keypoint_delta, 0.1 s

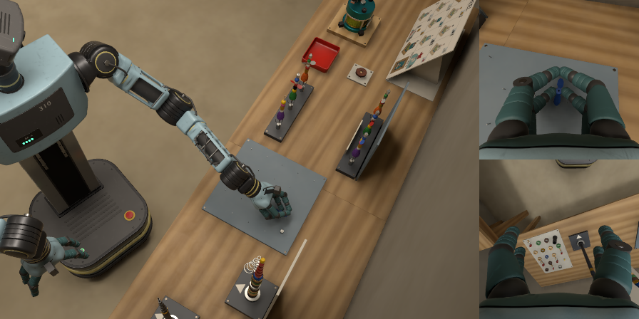R -373 1108 292, 0 100 0, 75 0 66, 112, tips 19 -66 131, 19 66 131, -19 66 131, -19 -66 131. L 204 1415 563, 73 64 -24, -31 0 -95, 0, tips 19 7 130, 19 -5 131, -19 -11 131, -19 11 131. Base. Camera 2239, 4 88 46, 100 -5 0

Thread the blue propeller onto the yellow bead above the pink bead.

R500500500 L499464520499500496500500496t500499499i500503498m500506497r500494498 B500500500
